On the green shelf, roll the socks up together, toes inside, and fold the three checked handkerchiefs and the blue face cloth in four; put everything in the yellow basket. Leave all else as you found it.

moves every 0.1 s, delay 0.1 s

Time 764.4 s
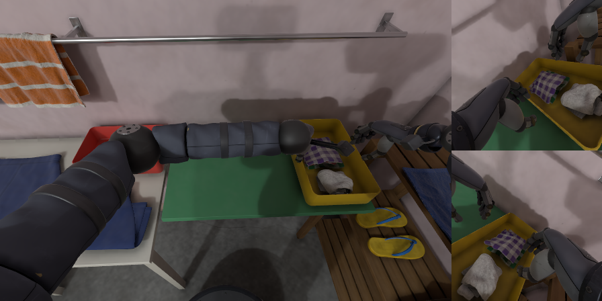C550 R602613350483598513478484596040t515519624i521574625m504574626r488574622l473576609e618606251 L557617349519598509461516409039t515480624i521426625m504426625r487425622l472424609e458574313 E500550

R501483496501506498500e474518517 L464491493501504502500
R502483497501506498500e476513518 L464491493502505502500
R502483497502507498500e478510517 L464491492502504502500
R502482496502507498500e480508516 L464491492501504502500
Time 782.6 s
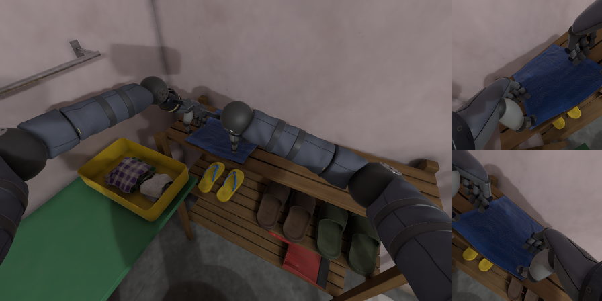C545 R512614372495600506536496593040t515519624i521574625m504574626r488574622l473576609e576582310 L475614393508600499446504416039t515480624i521426625m504426625r487425622l472424609e412561308 E500545

R500503499 L499504499
R500506499499500500500 L499506500
R501508499 L499507500500500501500
R500508499 L500508499
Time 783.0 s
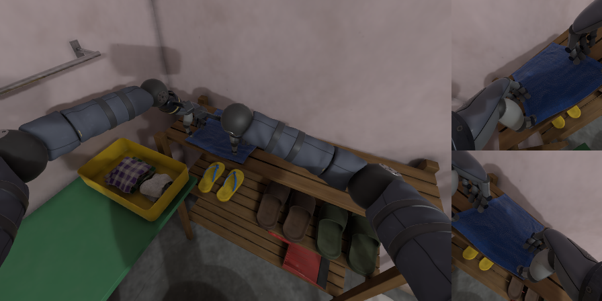C545 R512616372495600505536497593040t515519624i521574625m504574626r488574622l473576609e576583310 L475616393508600499446503416039t515480624i521426625m504426625r487425622l472424609e412562308 E500545

R501508499500500501500e503501499 L500509499499500500500
R501509499 L499509499
R500508499499500500500 L499508500
R500506499 L499507500500500501500
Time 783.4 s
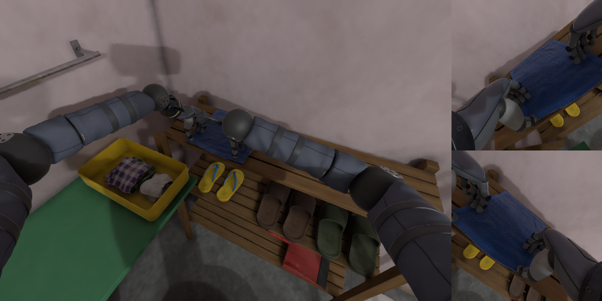C545 R512619372494600505536498593040t515519624i521574625m504574626r488574622l473576609e577584309 L475619392507600498446502416039t515480624i521426625m504426625r487425622l472424609e412563308 E500545

R500504499 L499505500
hold
R500501499
hold
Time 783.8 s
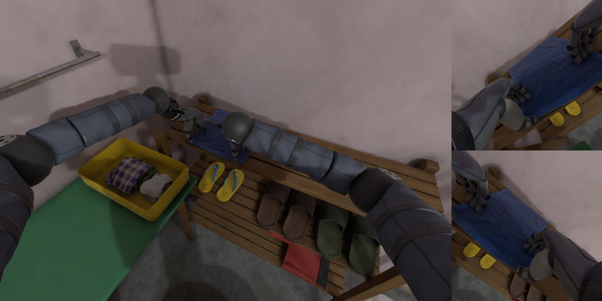C545 R512621372494600504536498593040t515519624i521574625m504574626r488574622l473576609e577585309 L474621392506600498446502416039t515480624i521426625m504426625r487425622l472424609e413564308 E500545

R500500500
hold
R500500500500499501500 L501501500
R499501500 L501501500499501500500
R500503500 L501502499
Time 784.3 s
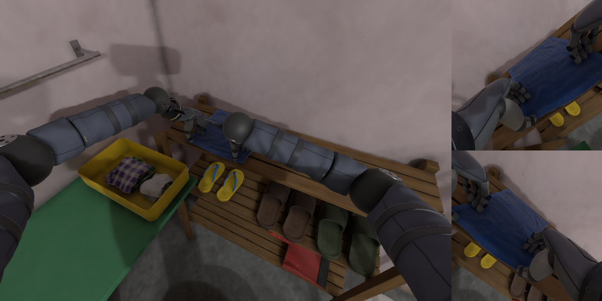C545 R512621372494600504535499594040t515519624i521574625m504574626r488574622l473576609e577585309 L475622392506600498446502416039t515480624i521426625m504426625r487425622l472424609e413564308 E500545

R500504500
R500504500 L499502500
L499502500
L500502500
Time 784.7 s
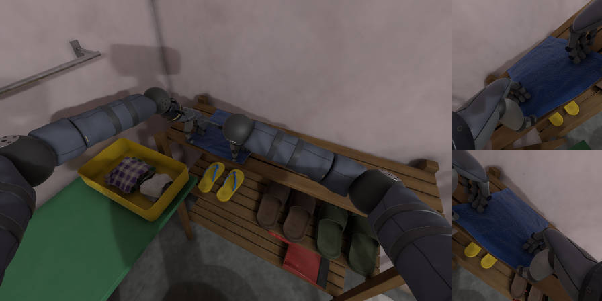C545 R512622372493600504535498594040t515519624i521574625m504574625r488574622l473576609e577586309 L475622392507600497445501416039t515480624i521426625m504426625r487425622l472424609e413565309 E500545

L500503500
Rt501500500 L500503500m501499500
L500503500
hold
Rm501501500 L500504500m500499501
Lt501501501i500499500
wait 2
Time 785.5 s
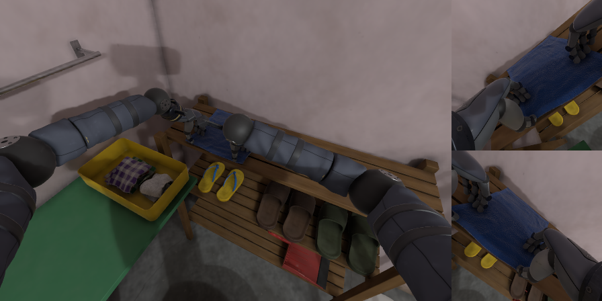C545 R512622372494600504535498594040t515520624i521574625m505574625r488574622l473576609e577586309 L475622393507600498445502416039t515480625i521426625m504426625r487425622l472424609e413565309 E500545

Rt500503500i500498500r500495500l499495500 L500504501500500499500t501497500i500502500m500501500r500506500l500506500
R500503501500501499500t501511498i500494499m500498500 L501504502500499499500t501490498i500506499m500503499r500507500
R500503501501501499500t501519496i499490498m500495499 L501504502501499499500t501482496i500509499m500505499
R500503502t502522495i499488498m500493499r500497500l500497500 L501504502t502477494i499511498m500506499r500503500l500502500
R501503502501500499500t501516496i500490498m500494499r500497500l500497500 L501503502501499499500t501482495i499510498m500506499r500503500l500503500
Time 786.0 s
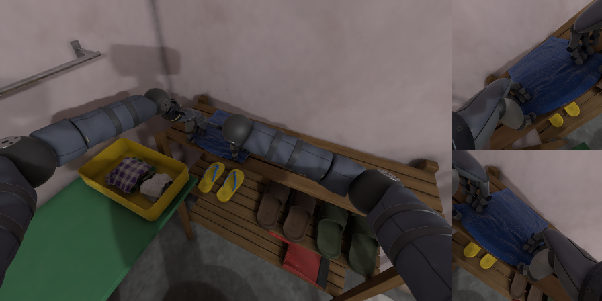C545 R512622372494600505536497593027t516529623i521569625m505573625r488570622l472572609e577586309 L475622393508600499446503416027t516472623i521431625m504429624r487431622l472429609e413566309 E500545

R501502501502500499500t501510497i500492498m500494499r500496500l500495500 L501503501502499499500t501489497i500508498m500506499r500504500l500504500
R500502501503501499500t500506498i500494499m500494500r500495500l500495500 L500503501502500498500t500494499i500506499m500505500r500504500l500505500
R500503501503501499500l500496500 L500502501502500498500i500506499m500504500r500504500l500504500
R500503501502500499500t500506498i500494499m500496500r500496500l500496500 L500503501502500498500t500494498i500507499m500504500r500504500l500504500
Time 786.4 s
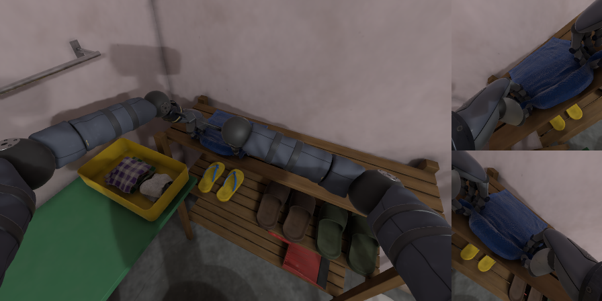C545 R512623373496600508536494593005t517543620i521561623m505565623r488565622l472567609e577586308 L476623394510600501447506416005t517457620i521439623m504436623r487436621l472433610e413566308 E500545

R500503501503500499500t500507498i500493499m500496500r500496500l500496500 L500503501503500498500i500507498m500504500r500504500l500503500
R500503502503500499500t500508497i500493498 L501503501503500498500t500492497i500508498m500504500l500503500
R500504502503500499500t500509497i500492498m500496500r500497500l500498500 L501504501503500498500t500491497i499509498r500502500l500503500
R501504502503500499500t500510496i500491497r500497500l500498500 L500504502503499498500m500503500r500502500
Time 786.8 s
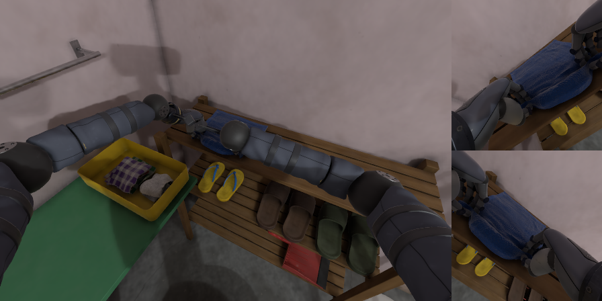C545 R512623374498599513536489592003t517543620i521560624m505561624r488561622l472562609e577586308 L476623394513599506447512416002t517457620i521440624m504440623r487440621l472438610e411568307 E500545

R501503501503500499500l500498500 L501504502502499498500t501490496i500510497r500502500l500502500
R501504502503501498500t500511496m500497499l500498500 L501504502502500498500t501489496m500503500r500502500l500502500
R501504502502501499500i499490497r500499500 L501504502502500498500i500511496m500503499r500502500
R501504502502500499500m500497499r500499500l500499500 L500504501502500499500t500488495l500502500
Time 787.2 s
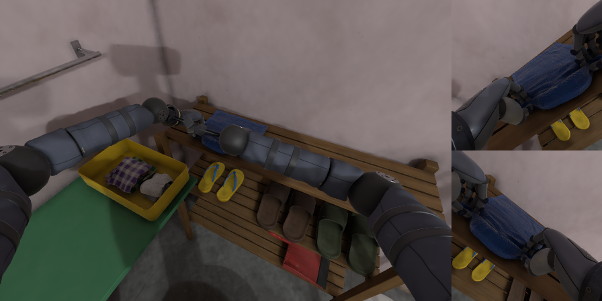C545 R513623374500598518537483592002t517543620i521560624m505560624r488558621l472560609e577587308 L476623395516598511448517416001t517457621i521440625m504441624r487443621l472441610e410569306 E500545

R501505502502500499500t500511496m500496499l500499500 L500504501502500499500m500503499
R501505502i499489497r500499500l500499500
L500504501
R501504502500500500500t500512495i500488496l500499500 L500505502500500500500
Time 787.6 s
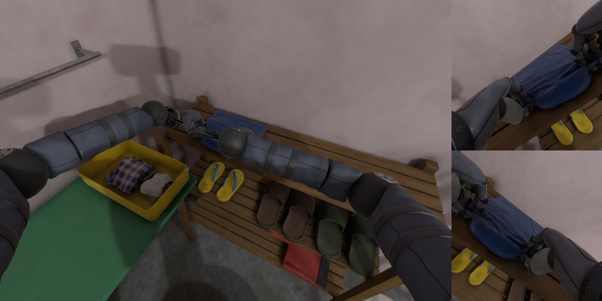C545 R513623375501598521537480591001t517543621i521560625m504560624r488556621l472559609e577587308 L477623395517598514448521417000t517456621i521440625m504442624r487444621l473442610e409570306 E500545

Rm500495499r500499500l500499500 Lr500501500
Lm500503499
Rl500499500 L500504501
Ri499488496m500495498r500499500
R501504501t500513495
hold
Rl500499500
Ri499487495r500499500
R501502501t501514494 L500502501
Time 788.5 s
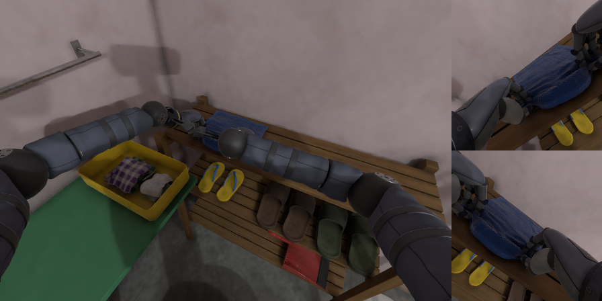C545 R513623375501598522536479591001t517543621i521560626m504559625r488555621l472557609e577587308 L477623396517597514448521417000t517456621i521440625m504442624r487445621l473443610e409570306 E500545

R501497501 L500497501
R501493501 L500493501
R501489501m500494498 L500489501
R500488500 L500487500
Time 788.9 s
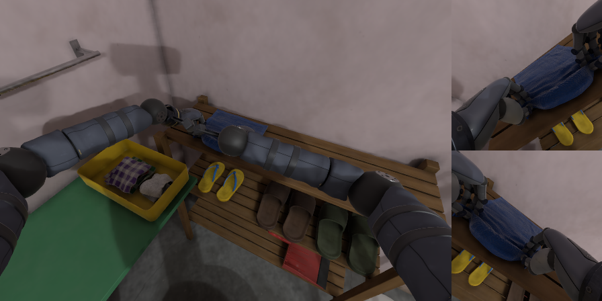C545 R513621374501598521536480591001t517543621i520560625m504559625r488554621l472556609e577587308 L477621395517598513448521417000t517456621i521440625m504442624r487445621l473443610e409569305 E500545

R500488499 L500487499
R500491499 L500491500
R500496500 L500496500
R500499501r500499500
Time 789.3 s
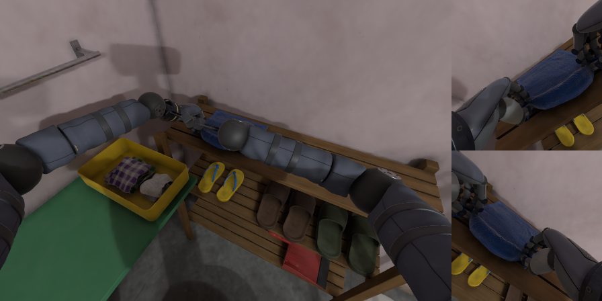C545 R513616375501598521537480591001t517543621i520560625m504558625r488554621l472556609e577585309 L477617395517598514448521417000t517456621i521440625m504442624r487445621l473443610e408567305 E500545

hold
L500500500
hold
R500497500 L500497500
R501493500501500499500 L500493500
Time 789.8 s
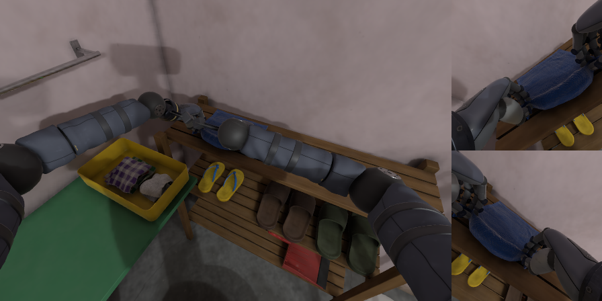C545 R513616375501598521537480591001t517543621i520560625m504558625r488553621l472556609e577585309 L477617395517598514448521417000t517456621i521440625m504442624r487445621l473443610e408567305 E500545

R501487501502500499500 L500486501501500499500
R502481501502500499500 L500480501502500499500
R503477502502500499500e502488504 L500477501502500499500
R503476502502500499500e502486505 L500476501502499499500
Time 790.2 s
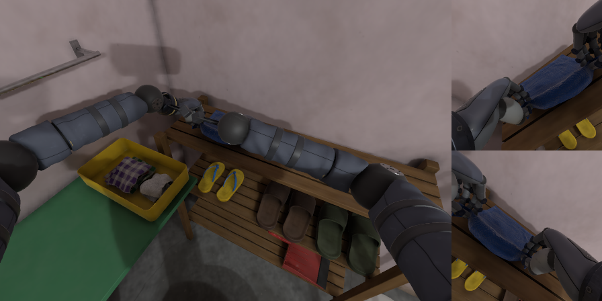C545 R514610375502597524536477590001t517543621i520560625m504558625r488553621l472556609e577583310 L477610396518597515448523417000t517456621i521440625m504442624r487445621l473443610e407565305 E500545

R503477502502500499500e501488504 L500476501502499499500
R502477502502500499500e501488504 L500476500502500498500
R502477501503500499500 L500476499502500498500
R502477499 L499477499502500499500
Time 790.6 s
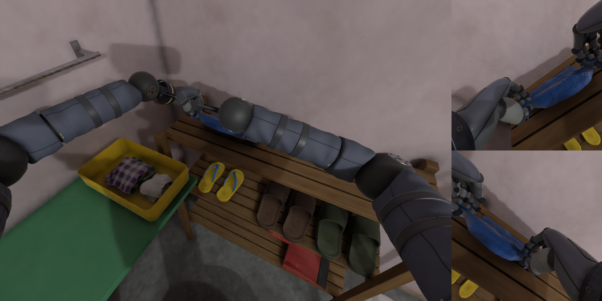C545 R515599376503596527536473590001t517543621i520560625m504558625r488553621l472556609e578577311 L477599396521596518450527418000t517456621i521440625m504442624r487445621l473443610e405561305 E500545

R501476498502500499500 L499476498502499499500e495488498
R501477497502499499500 L499477496502499499500m500504499e493488496
R500477496502499499500 L499477495502499499500e493490496
R500477496502499499500 L499478494502499499500i499512496e493492496
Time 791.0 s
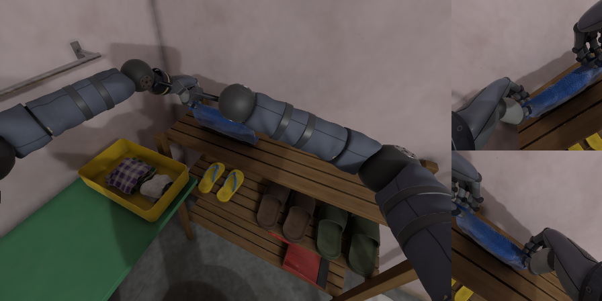C545 R515590376504595530535470589001t517544621i520560625m504558625r488553621l472556609e578573313 L477590395522595522451530418000t517456621i521440625m504442624r487445621l473443610e403557304 E500545

R500478496502499499500 L499478493502499499500t500488495l500501500e492491495
R500478495503499499500 L499478493502498499500
R501480494502498499500 L498480491501497499500
R501482493502497500500 L498481487501497499500t501487495r500501500
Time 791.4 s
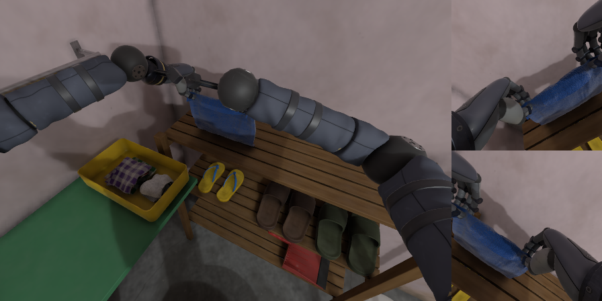C545 R515580374505594534533466588001t517544621i520560625m504558625r488553621l472556609e579568314 L476580392522594525454533418000t517456621i521440625m504442624r487445621l473443610e400553302 E500545

R501484491502495500500 L498484484501495499500
R500486490501494500500 L498486482501494499500m500504498
R500488489501493500500 L498488480501493499500i499513496l500501500
R501488489501493500500 L497489480501493500500
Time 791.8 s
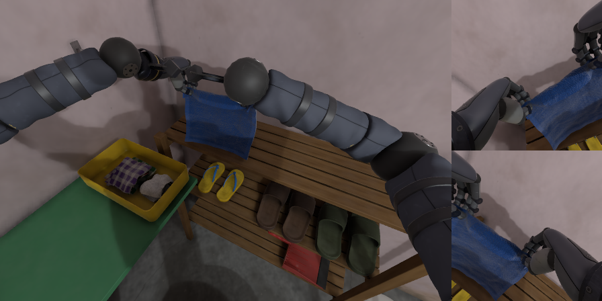C545 R515573370502593536526464590000t517544621i520560625m504558625r488553621l472556609e581566314 L475573385522593529461535415000t517456621i521440625m504442624r487446621l473444610e396550299 E500545

R501489489501493499500 L498489479501493500500
R501490489501493499500 L498489479501493500500t501486494m501505498r500501500
R501491490501493500500 L498491479500493500500e494493494
R501493491500492500500l500499500e511496497 L498493479500492499500e493493494
